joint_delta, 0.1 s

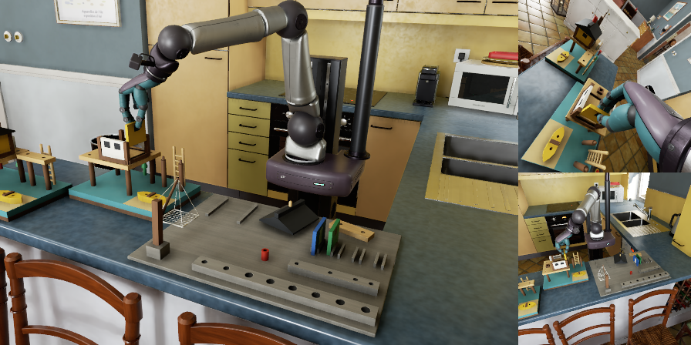R joints 14 21 -14 79 -33 67 75, 500 -314 220, 0 -4 -100, -3 -100 4, 4, tips 15 37 124, 24 56 126, 7 56 125, -10 43 56, -22 42 51. Torso joints 643. Base. Camera 1315 393 496, -85 -37 -36, -41 91 3

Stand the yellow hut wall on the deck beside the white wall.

R498502499508498492507496t501510497i499495497m499495498r500500500l500500500 B500500500
